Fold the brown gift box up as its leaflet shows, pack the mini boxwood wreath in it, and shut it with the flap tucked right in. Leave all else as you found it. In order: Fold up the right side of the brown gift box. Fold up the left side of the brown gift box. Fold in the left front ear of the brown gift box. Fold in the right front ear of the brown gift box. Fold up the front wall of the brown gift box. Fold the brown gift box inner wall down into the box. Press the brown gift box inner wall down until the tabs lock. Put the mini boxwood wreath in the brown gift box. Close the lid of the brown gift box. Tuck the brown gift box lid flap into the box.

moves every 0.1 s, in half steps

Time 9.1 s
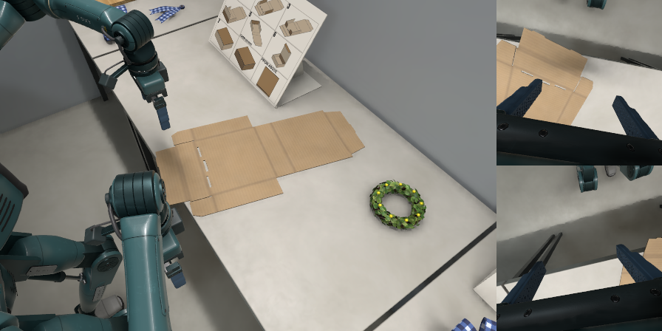C554 R467659315499600499448500586110e474637247 L449653404500600500448500585110e382600439

L500500500500500500497
L505500498497496501500
L514500497496488500495
L524502495493478501500
L534502492490470504495
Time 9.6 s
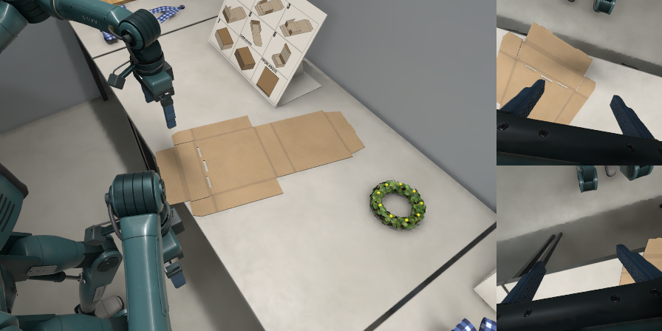C554 R467659315500600499448500585110e474637247 L453653403499600495438503578098e384600438

L538502492490466504500
L538504492490466504495
L538508492490466504500
L538508492488466504496
L535508493488468504500
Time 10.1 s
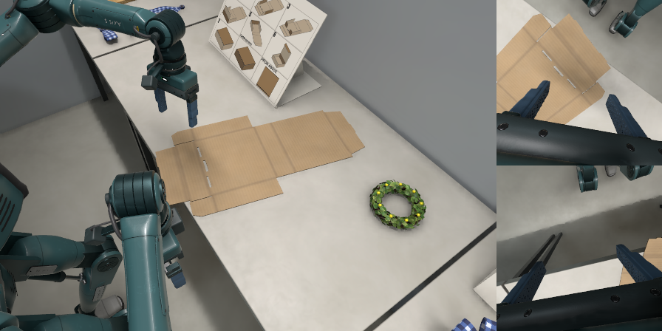C554 R467659315500600499448500585110e474637247 L464655401497599484416507553088e392603433

L532508491490468504496
L532508491490468502500
L531510493490470502496
L530510495490472502500
L531510493490472502496
